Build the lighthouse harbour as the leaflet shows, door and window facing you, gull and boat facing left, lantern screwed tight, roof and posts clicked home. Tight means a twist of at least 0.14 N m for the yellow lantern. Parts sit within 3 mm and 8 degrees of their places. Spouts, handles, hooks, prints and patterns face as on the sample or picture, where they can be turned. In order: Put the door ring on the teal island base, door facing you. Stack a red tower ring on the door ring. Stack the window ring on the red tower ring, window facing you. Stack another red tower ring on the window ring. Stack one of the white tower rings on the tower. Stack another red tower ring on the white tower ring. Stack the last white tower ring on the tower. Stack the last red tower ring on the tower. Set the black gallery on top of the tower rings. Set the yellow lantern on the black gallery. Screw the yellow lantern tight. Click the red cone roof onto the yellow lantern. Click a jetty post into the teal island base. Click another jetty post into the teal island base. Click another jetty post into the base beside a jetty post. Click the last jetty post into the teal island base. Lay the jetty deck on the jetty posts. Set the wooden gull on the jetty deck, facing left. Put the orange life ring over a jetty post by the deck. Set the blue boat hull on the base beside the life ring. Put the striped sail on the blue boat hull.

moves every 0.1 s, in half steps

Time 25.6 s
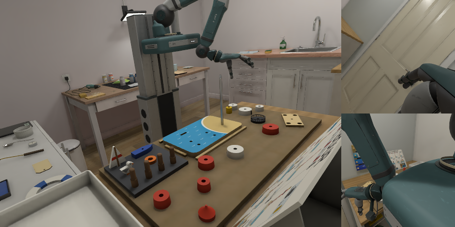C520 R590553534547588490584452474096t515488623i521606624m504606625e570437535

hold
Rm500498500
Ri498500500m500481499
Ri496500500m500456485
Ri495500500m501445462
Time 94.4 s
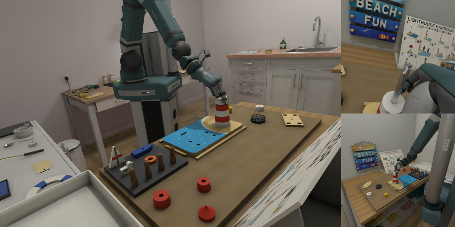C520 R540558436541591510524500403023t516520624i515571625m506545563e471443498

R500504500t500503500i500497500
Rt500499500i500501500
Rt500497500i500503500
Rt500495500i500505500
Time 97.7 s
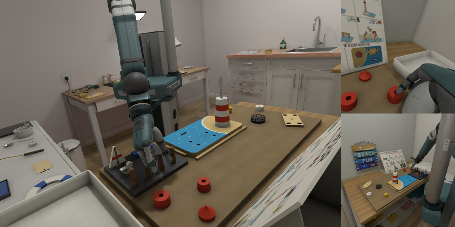C520 R485575359540591487467501406032t515514625i515580626m506543575e460467459

R451530434498510499500
R463522452498506499500
R477510474497504501500
hold
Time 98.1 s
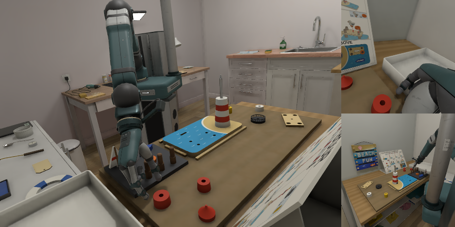C520 R479579350539591484463500407032t515514625i515580626m506543575e457475452

R496500498500500500500
hold
hold
R516512494500498500500
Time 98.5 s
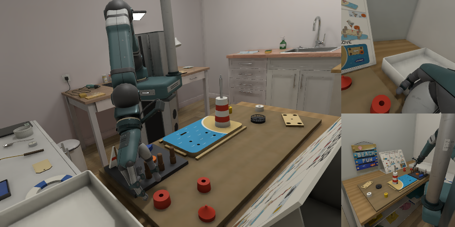C520 R479579349539591484463500407032t515514625i515580626m506543575e457475452

R530526487500496500500
R525534489500496500500
R513532495
R505518498
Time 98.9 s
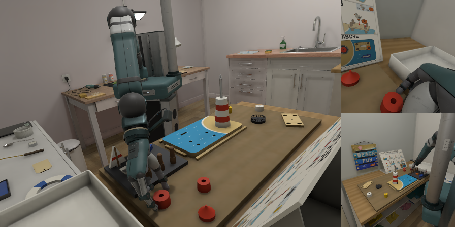C520 R484585348540591486465500406032t515514625i515580626m506543575e459481449

hold
R500500500
Rt499505500i500495500
hold
Ri500494500
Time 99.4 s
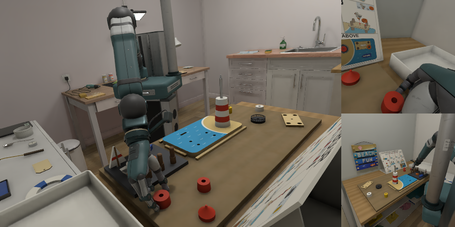C520 R484586347540591485465500406027t515518625i515576626m506543575e459482449

Rt500505500i500494500
Rt500505500i500494500
Rt500506500i500494500
Rt501504499i501496499m500500499
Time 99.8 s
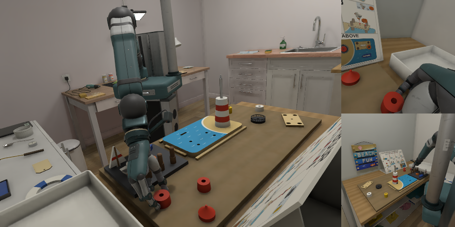C520 R484586347540591485465500406022t515521625i515572626m506543575e459482449

Rt501509498i501491498m500500497
Rt501514496i502486496
Rm500500497
R500496500t501514497i502486497m500500497
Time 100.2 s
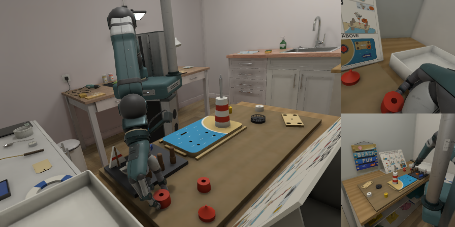C520 R484586347540591485465500406020t515522624i515570625m507543571e459482449

R504476506m500500497
R509454515500498500500m500500497
R522444539500494500500
R535444562500492500500i501486497m500500497
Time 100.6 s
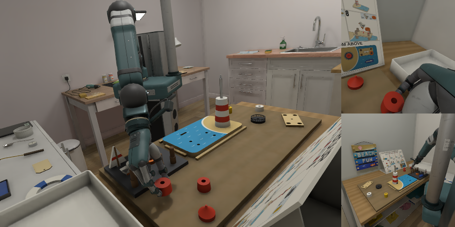C520 R486578352540591486467500406020t515522624i516570625m507543568e460474453

R543446573500490500500
R548444577500490500500m500500497
R548444577502488501500
R548444577502488501500
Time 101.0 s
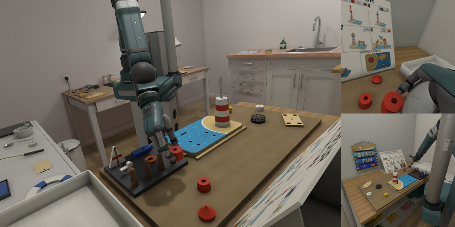C520 R495566368541591489474499403020t515522624i515570625m507543564e462460465

R550444578502488501500t502515497m500501498
R550444578503488499500
R550444578501488498500
R550442578500486500500
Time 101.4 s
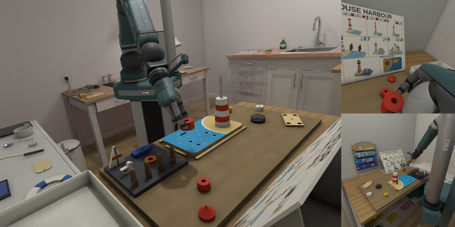C520 R505554384542591492483500402020t515522624i515570625m507544563e463449480

R550442578502486501500
R551444576502486501500
R553444577502484501500
R552444579500484500500
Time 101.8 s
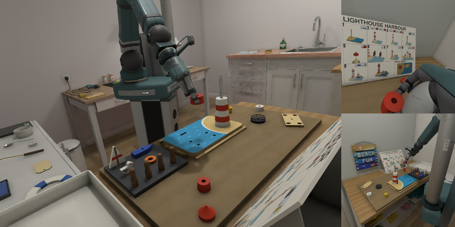C520 R515542401542591497494500400020t515522624i515570625m507544563e461442495

R552442579501484498500
R552444579503484499500
R552448579502482501500
R555454581500480500500
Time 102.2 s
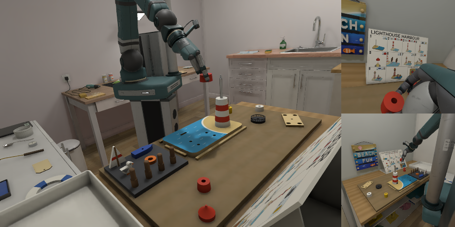C520 R525530418542591502506500400020t515522624i515570625m507544563e457438508

R561472583500478500500
R564494580502478501500
R558512564503482499500
R546520548501486498500
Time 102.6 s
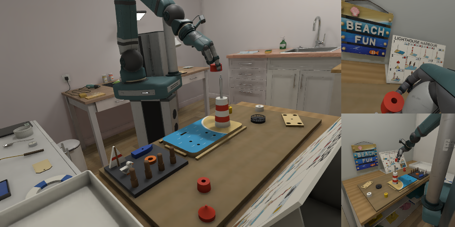C520 R537527433541591509521500402020t515522624i515570625m507544563e456437514

R527516528
hold
hold
hold
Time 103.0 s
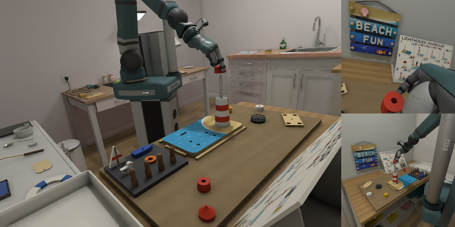C520 R540529437541591510524500403020t515522624i515570625m507544563e457437514

hold
hold
R500506500
R501512498
R501516498
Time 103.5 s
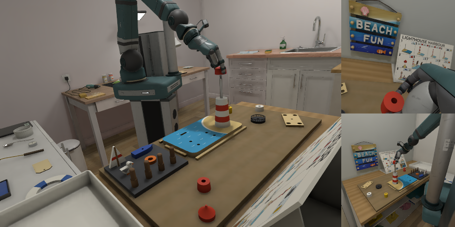C520 R540531437541591510524500403020t515522624i515570625m507544563e458437513

R498520499
R498528499
R500540500
R500556500
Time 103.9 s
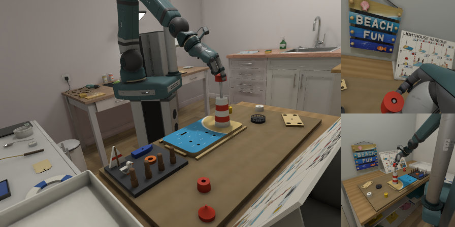C520 R540537437541591510524500403020t515522624i515570625m507544563e460438510

R500570500
R500570500
R500562500
R498538499
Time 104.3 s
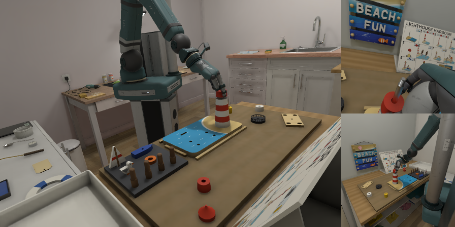C520 R540552437541591510524500403020t515522624i515570625m507544563e467441502

R498516499t502511498i501489497
R499504502t500504499i500496499
Rt500499500i500501500
Rt500497500i501503500
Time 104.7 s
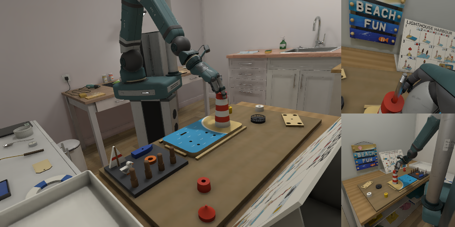C520 R540553437541590510524500403022t515521624i515571625m507544563e469441501

Rt500495500i501505500
Rt500493500i500507500m500499505
Rt500496500m500498507
Ri499502500m500498507
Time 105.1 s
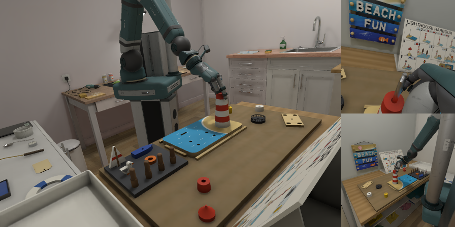C520 R540554437541591510524500403031t515515624i515578625m507543567e469441501

Rm500500506
Rm500501505
hold
hold
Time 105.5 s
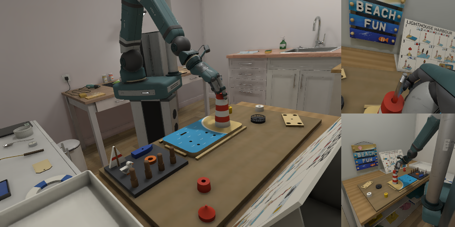C520 R540554437541591510524500403031t515515624i514578625m507543574e469441501

R498472499i501500500
R500440500t501501500i501498500
R499414502t500501500i500499500
R506406505500498500500t500501500
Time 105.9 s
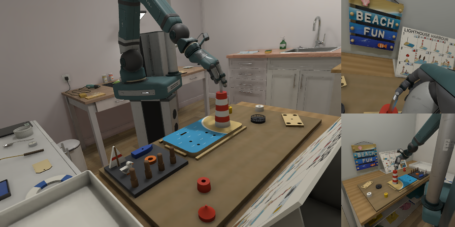C520 R540540437542590510524500403030t515515624i515577625m507543574e463439507

R529438522500492500500
R556482541500484500500
R571526551502480501500
R572554553502480501500
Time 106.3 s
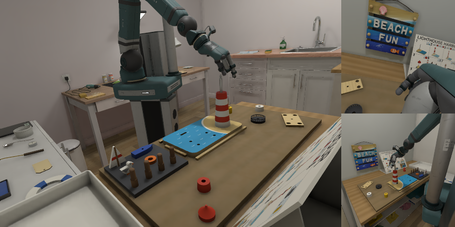C520 R552538445539591515535500406030t515515624i515577625m507543574e463438510

R572568555500482500500
R569570556501482498500
R569572556501482498500
R568574553501484498500
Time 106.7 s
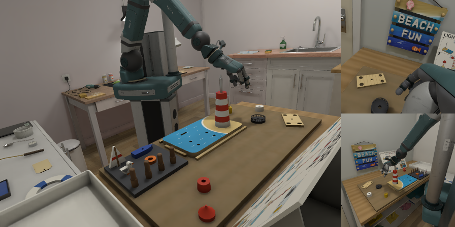C520 R567554457537591520547500412030t515515624i515577625m507543574e477443504

R566576553501484498500
R564578552500484500500
R563578553500484500500
R561574550501486498500
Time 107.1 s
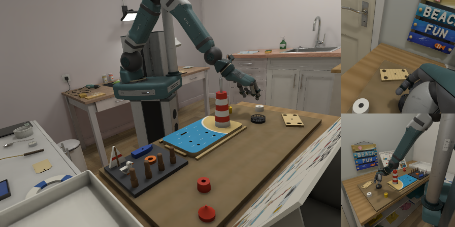C520 R580570468534591524557501418030t515515624i515577625m507543574e493453501

R551564541501490498500
R539548531501492498500
R520526518
hold
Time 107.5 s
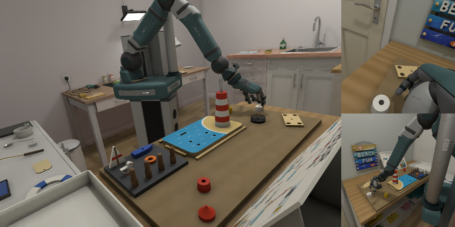C520 R587579473533591526561501421030t515515624i515577625m507543574e503460500

hold
hold
R516512509498496499500
R529524518498494499500
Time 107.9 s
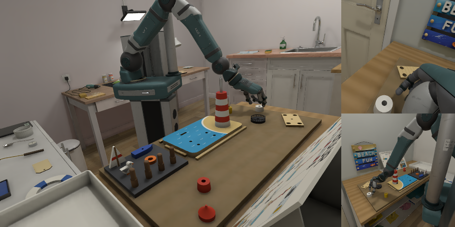C520 R589581474533591526562500422030t515515624i515577625m507543574e504461500

R525532514500496500500
R512532508
R503520503
hold
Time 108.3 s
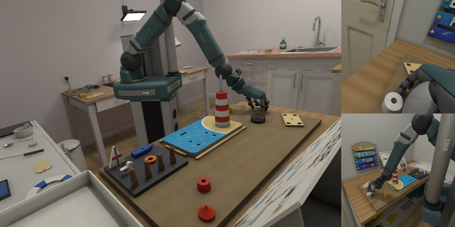C520 R592586476533591527563500423030t515515624i515577625m507543574e508466500

hold
Rt500505500i500495500
hold
Ri500495500
Rt500504500i500495500
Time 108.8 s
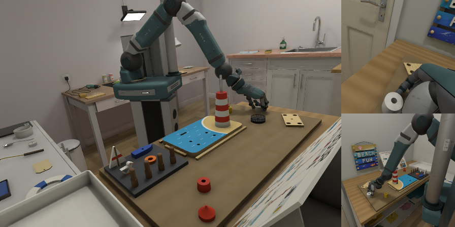C520 R592586476533591527563500422023t515520624i515573625m507543574e508466500

Rt500504500i500495500
Rt500504500i500495500
Rt500501500i500498500
Rt500506499i501493499m500500499
Rt501511498i502489497m500500497
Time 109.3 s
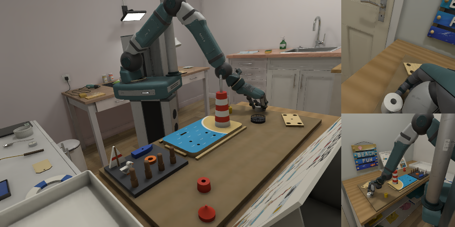C520 R592586476533591527563500422019t515522625i515569626m507543574e508466500

Rt501513497i502487496
R500496500t501515497i502486497m500500497
R495474497m500500497
R488450492500502500500m500500497
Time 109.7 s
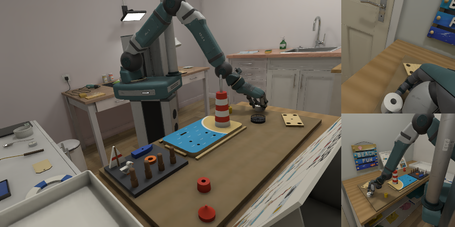C520 R591584476533591527563500422018t515523624i516568626m507543570e507465500

R470432479500506500500m500500497
R452426467500510500500
R443422461500512500500t501514497m500500497
R441420460500512500500
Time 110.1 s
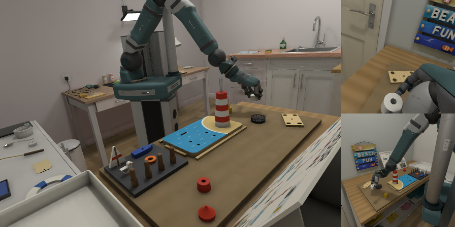C520 R583568469535590525558500418018t515523624i516568626m507543567e495453501

R441420460499512502500m500500497
R440422459499512502500
R440420459499514502500
R441420460500514500500m500501499
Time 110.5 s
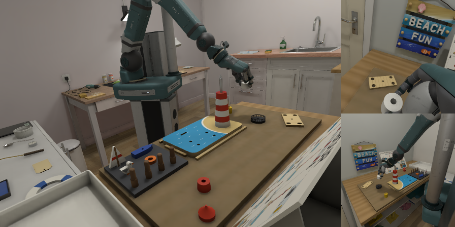C520 R570551461537590521550500413018t515523624i516568626m507543564e478444505

R440420457500514500500
R440420457499514502500
R439424456501514503500
R438428454500516500500
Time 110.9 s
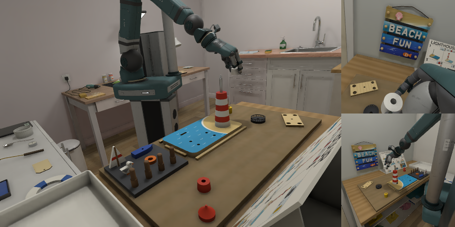C520 R557534452539591517540500409018t515523624i516568626m507544563e464438512

R431450444500518500500
R428476436499520502500
R439502441499518502500
R455518455500514500500
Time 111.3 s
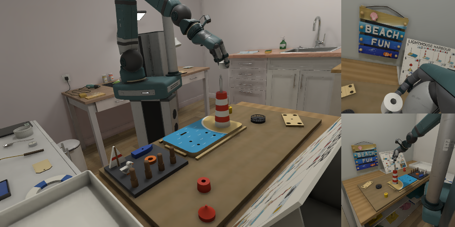C520 R543527440541591512527500404018t515523624i516568626m507544563e457437515

R475516473500508500500
hold
hold
hold
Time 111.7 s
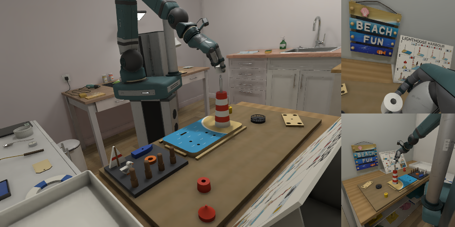C520 R540529437541591510524500403018t515523624i516568626m507544563e457437513

R498500499
hold
R498502499
R499506497
R499512497
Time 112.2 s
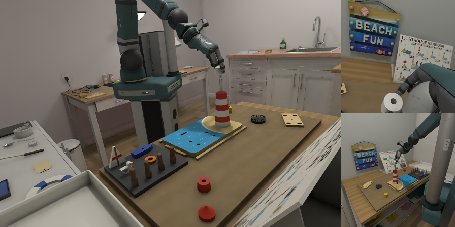C520 R540530436541591510524500403018t515523624i516568626m507544563e457437513

R500516500500500500500
R500520500
R500526500
R500534500
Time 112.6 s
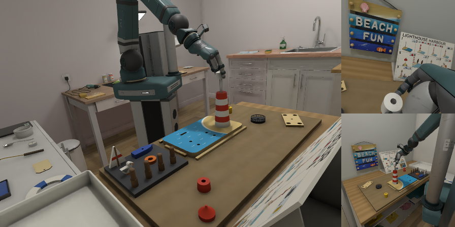C520 R540535436541591510524500403018t515523624i516568626m507544563e459437511

R499544502
R497552501
R498552499
R500540500
